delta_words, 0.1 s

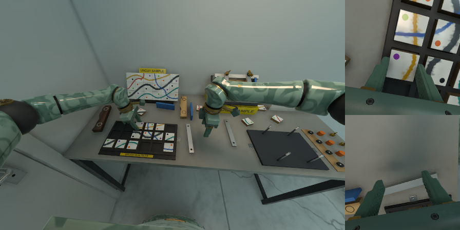R 155 434 331, -1 100 0, -8 0 -100, 64. L -194 505 412, 24 97 -3, -7 -1 -100, 45. Base. Head 5 46. Camera 536, 0 72 69, 100 0 0

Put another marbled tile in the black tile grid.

R right 0 L down 5 near 1 open 15 B500500500 E500500
